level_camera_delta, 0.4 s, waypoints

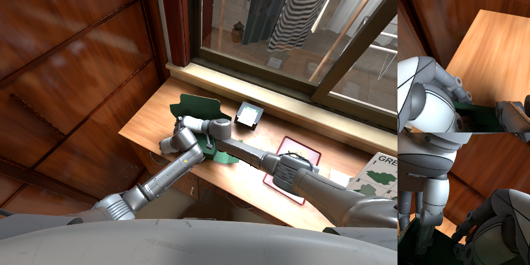R -99 745 469, -55 82 18, -77 -58 27, 0, tips 18 47 132, 27 65 138, 6 53 134, -11 52 131. L -127 782 422, 17 86 47, 94 -29 19, 7, tips 17 -41 133, 26 -58 133, 7 -70 134, -12 -75 131. Base. Head 2 58. Camera 816, 0 85 53, 100 0 0

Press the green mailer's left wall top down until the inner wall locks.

R502504500500500498501t500501501i498489497m500501501r500500500 L501503500500500499493t504461478i495521489m499512496r501507498 B500500500
